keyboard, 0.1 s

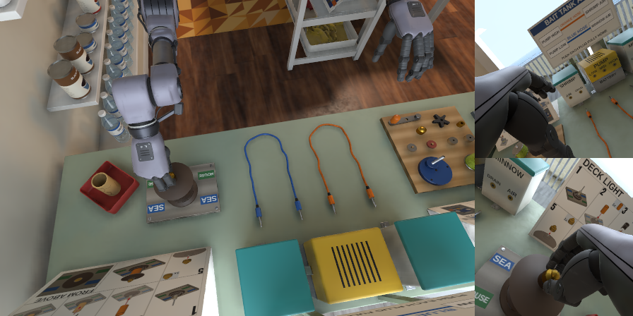R -198 591 228, 1 100 0, 12 0 -99, 15, tips 13 33 124, 22 62 124, 5 64 125, -12 43 56, -28 40 50. L 359 474 463, -2 92 -39, -19 38 90, 96, tips 15 12 123, 26 -105 124, 5 -106 125, -16 -106 122, -40 -102 103. Base. Camera 740, -4 91 42, 100 4 0

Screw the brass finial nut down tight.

R> e6 x15
